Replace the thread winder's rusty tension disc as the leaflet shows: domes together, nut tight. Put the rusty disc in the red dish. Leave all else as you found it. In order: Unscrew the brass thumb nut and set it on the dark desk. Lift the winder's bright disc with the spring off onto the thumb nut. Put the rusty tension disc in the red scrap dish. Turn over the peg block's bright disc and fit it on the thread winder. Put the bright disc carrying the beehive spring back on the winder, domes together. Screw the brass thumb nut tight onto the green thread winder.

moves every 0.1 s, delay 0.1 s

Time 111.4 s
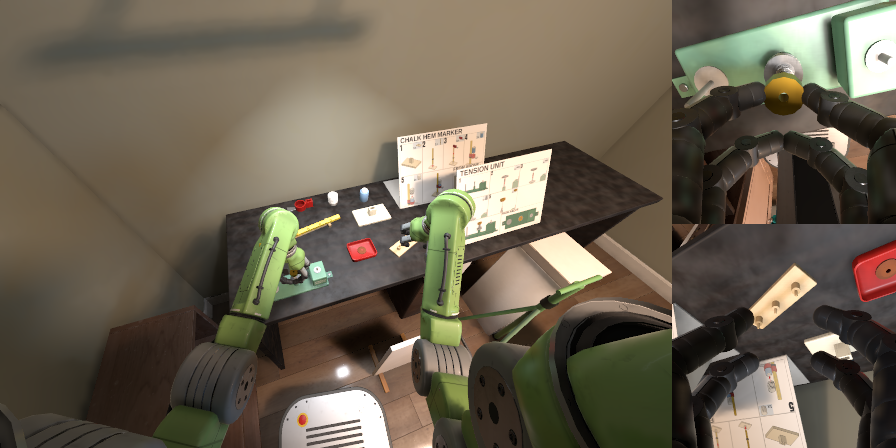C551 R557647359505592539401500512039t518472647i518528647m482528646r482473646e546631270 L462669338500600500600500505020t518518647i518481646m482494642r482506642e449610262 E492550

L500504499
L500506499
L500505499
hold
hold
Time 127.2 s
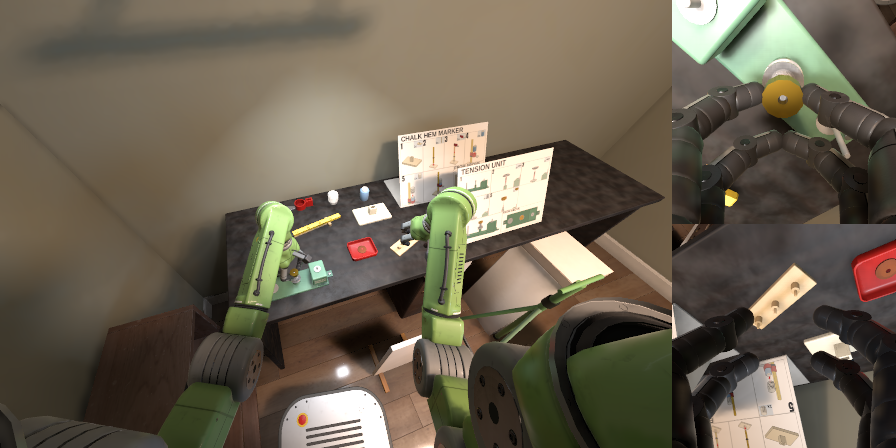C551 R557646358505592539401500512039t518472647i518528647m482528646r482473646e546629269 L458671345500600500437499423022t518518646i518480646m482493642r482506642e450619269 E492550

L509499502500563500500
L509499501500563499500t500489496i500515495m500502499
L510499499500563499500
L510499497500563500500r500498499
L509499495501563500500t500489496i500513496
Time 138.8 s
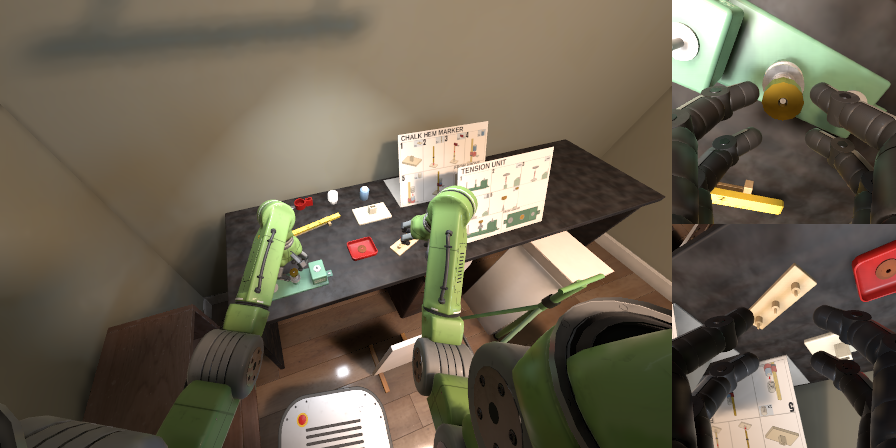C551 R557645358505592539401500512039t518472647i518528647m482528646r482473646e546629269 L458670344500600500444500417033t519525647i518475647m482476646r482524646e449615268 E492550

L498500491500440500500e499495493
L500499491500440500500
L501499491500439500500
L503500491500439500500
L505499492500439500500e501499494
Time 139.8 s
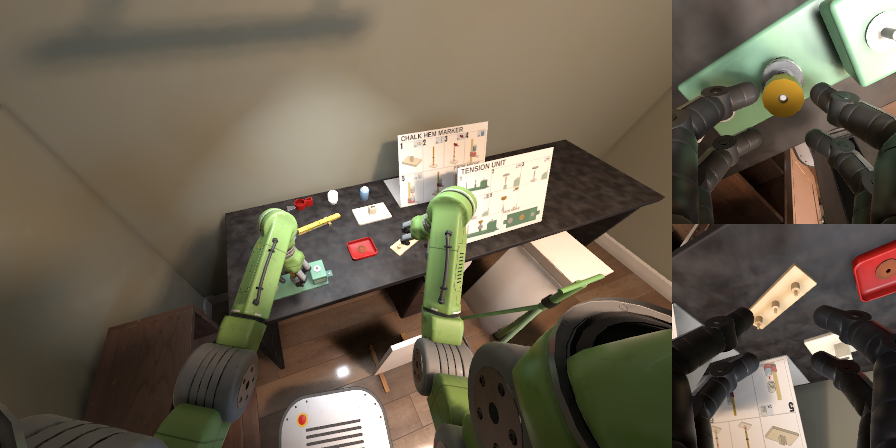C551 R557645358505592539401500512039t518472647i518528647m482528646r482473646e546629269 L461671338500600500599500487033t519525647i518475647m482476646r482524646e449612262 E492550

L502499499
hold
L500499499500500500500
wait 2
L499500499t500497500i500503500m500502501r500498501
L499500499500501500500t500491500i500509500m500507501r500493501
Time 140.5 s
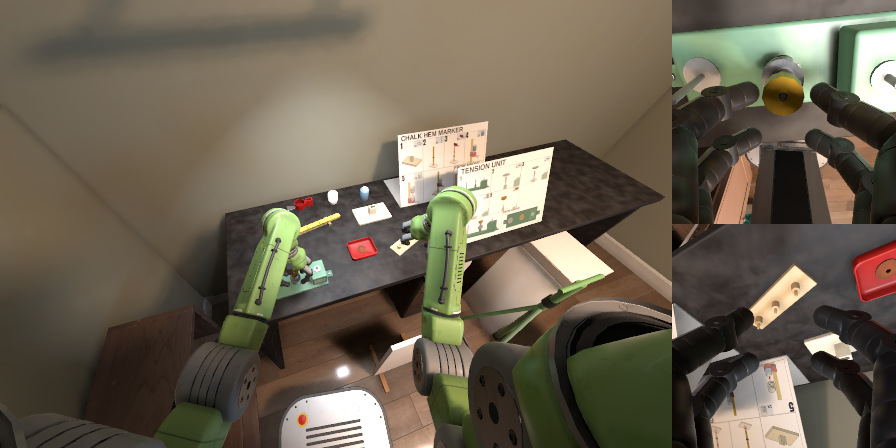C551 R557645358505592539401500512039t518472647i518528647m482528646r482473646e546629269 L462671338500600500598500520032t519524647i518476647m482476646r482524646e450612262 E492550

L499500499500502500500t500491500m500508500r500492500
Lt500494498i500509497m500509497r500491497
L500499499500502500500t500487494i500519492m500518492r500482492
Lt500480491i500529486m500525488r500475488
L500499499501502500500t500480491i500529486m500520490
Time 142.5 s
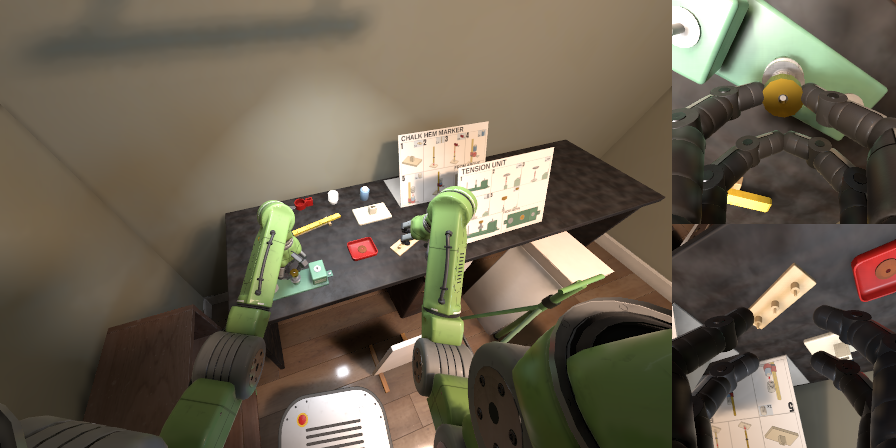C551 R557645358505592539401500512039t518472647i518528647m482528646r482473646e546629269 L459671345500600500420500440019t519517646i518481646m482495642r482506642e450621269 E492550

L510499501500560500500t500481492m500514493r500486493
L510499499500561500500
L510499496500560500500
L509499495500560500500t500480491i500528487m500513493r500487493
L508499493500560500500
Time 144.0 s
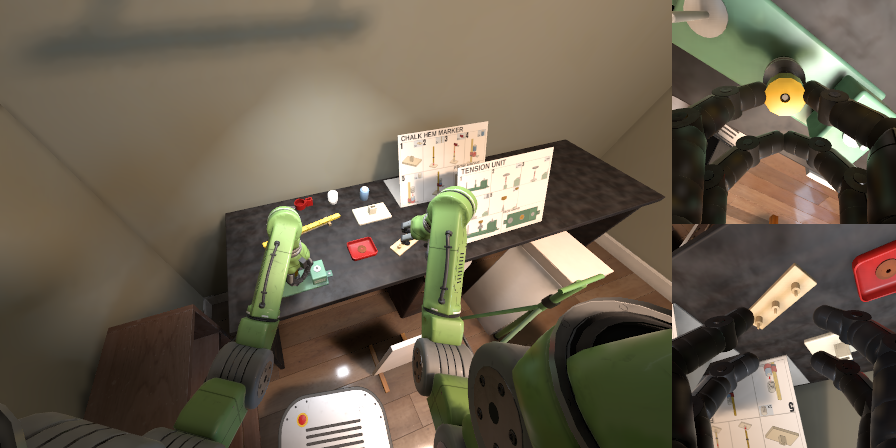C551 R557645358505592539401500512039t518472647i518528647m482528646r482473646e546629269 L465671340501600500562499578019t520518647i518482646m482495642r482506642e451631267 E492550

Li500525489r500489495e500505502
L500499498
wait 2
Lt499486494i501519492m500508496r500491496
Lt500495498i500507498m500503499r500497499
Lt500501500i500499500m500499500r500501500
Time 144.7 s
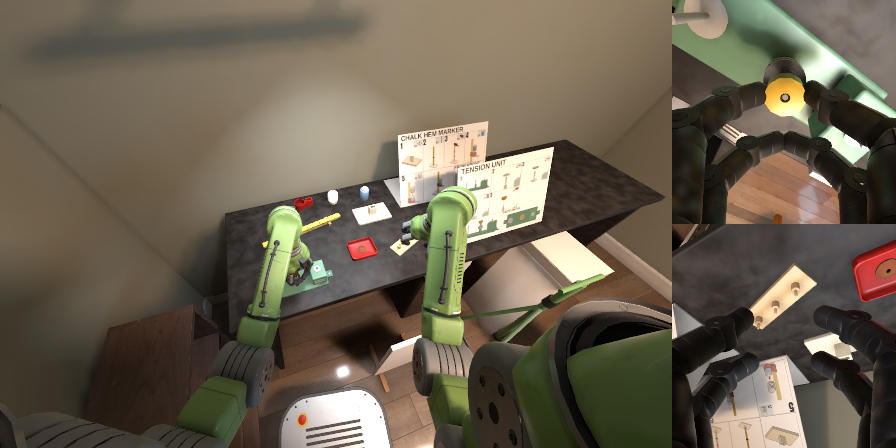C551 R557645358505592539401500512039t518472647i518528647m482528646r482473646e546629269 L465671339500600500562500578020t520518647i518482646m482495642r482506642e451632267 E492550

Lt500501500m500499500r500501500
Lt499501500i500498500m500499500r500502500
Lt499501500i500498500m500498500r500502500
Lt499505500i500494500m500492501r500508501
Lt499511499i500490500m500483503r500517503
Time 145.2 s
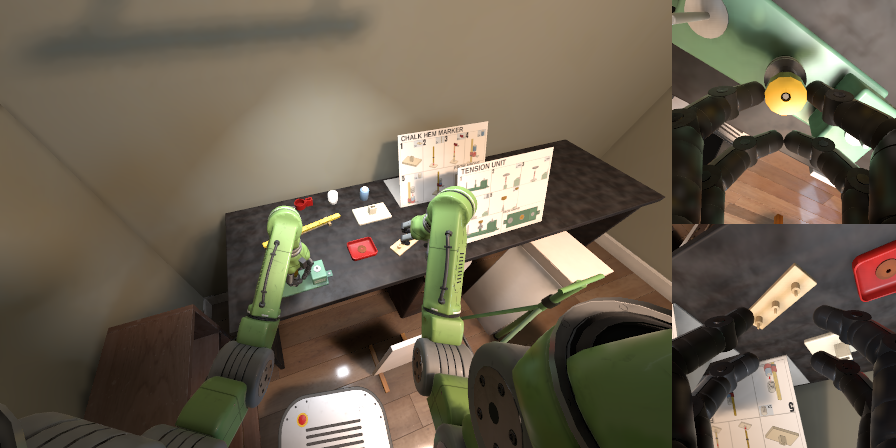C551 R557645358505592539401500512039t518472647i518528647m482528646r482473646e545629269 L465671339500600500563500578028t519523647i518478647m482490643r482510643e451632267 E492550

Lt499512499i500488500m500479503r500520503
Lt499507500i500492500m500483503r500516503
Lt500502500r500510501
Lm500495501
hold
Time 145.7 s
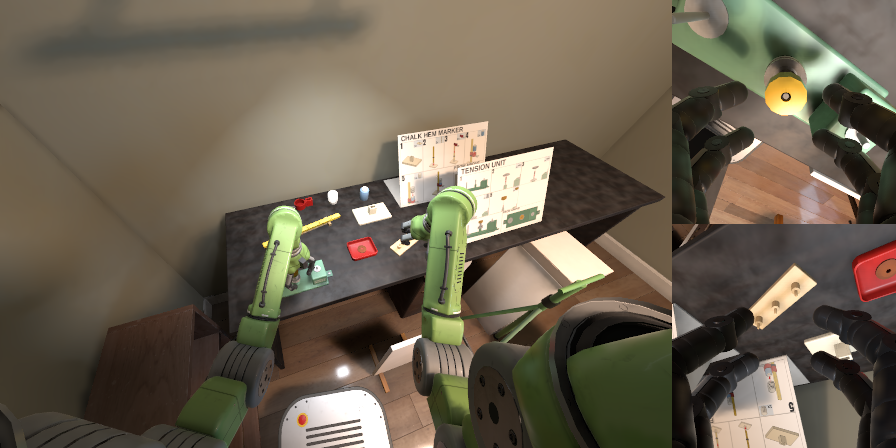C551 R557645358505592539401500512039t518472647i518528647m482528646r482473646e545629269 L465671340500600500563500578050t519533647i518467647m482468647r482532646e451632267 E492550

hold
Lr500501500
L499495499
L499489499m500499500
L499479500
L498471499501499500500e500478501
Re500500501 L491468498504490500500
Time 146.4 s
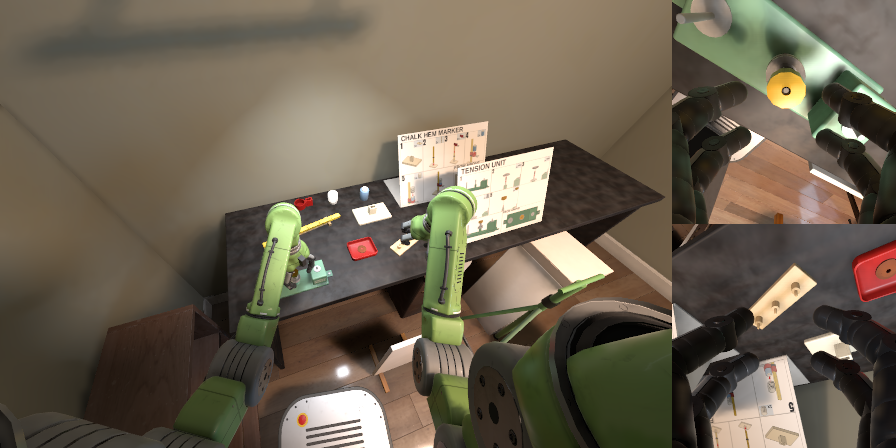C551 R557645358505592539401500512039t518472647i518528647m482528646r482473646e545629269 L465665340500600500563500578050t519533647i518467647m482467647r482533646e451627268 E492550

L482470498508479499500
L471477498514464498500
L462479500518454495500
L458482499519451492500
L459482499518454491500
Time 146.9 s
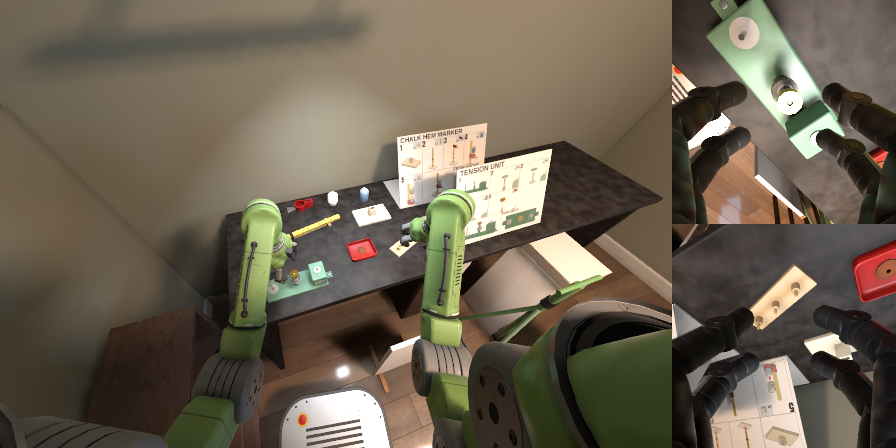C551 R557647358505592539401500512039t518472647i518528647m482528646r482473646e545631269 L452654340499598522513479597050t519533647i518467647m482467647r482533646e446630257 E492550

L468486499515465492500
L478490499511476493500
L488495499506488496500
hold
hold
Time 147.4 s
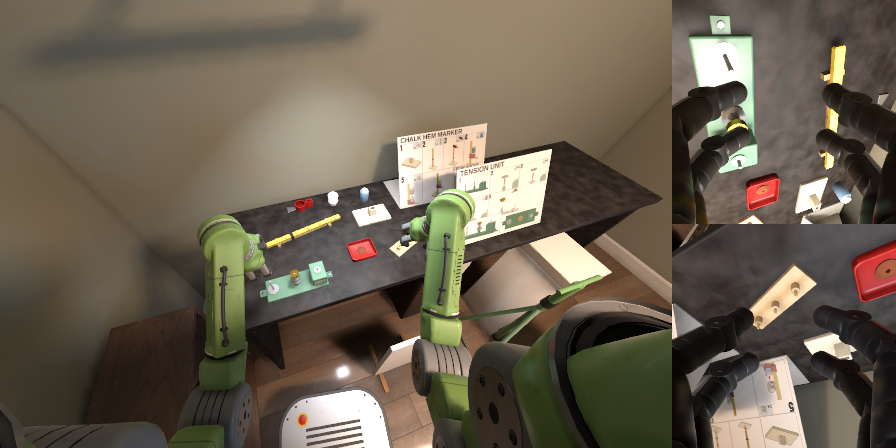C551 R557647359505592539401500512039t518472647i518528647m482528646r482473646e546631270 L439649341496592539465462586050t519533647i518467647m482467647r482533646e444633251 E492550

hold
hold
hold
hold
hold
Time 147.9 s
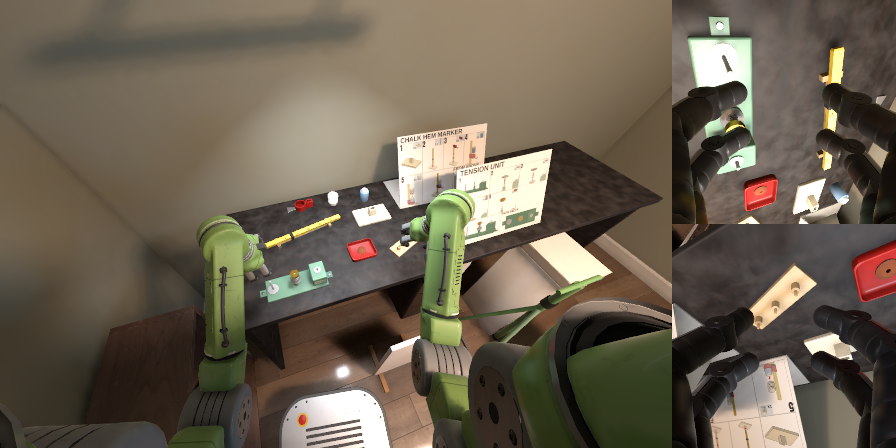C551 R557647359505592539401500512039t518472647i518528647m482528646r482473646e546631270 L439649341496592539465462586050t519533647i518467647m482467647r482533646e444633251 E492550

hold
hold
hold
hold
hold
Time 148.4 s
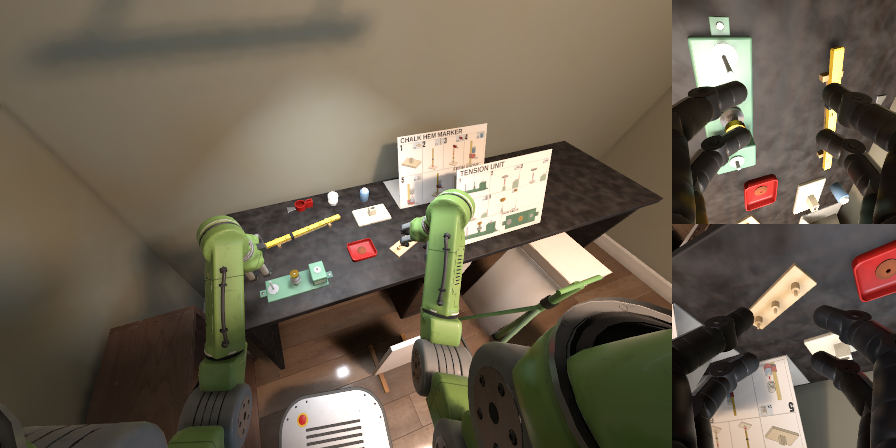C551 R557647358505592539401500512039t518472647i518528647m482528646r482473646e546631270 L439649341496592539465462586050t519533647i518467647m482467647r482533646e444633251 E492550

done
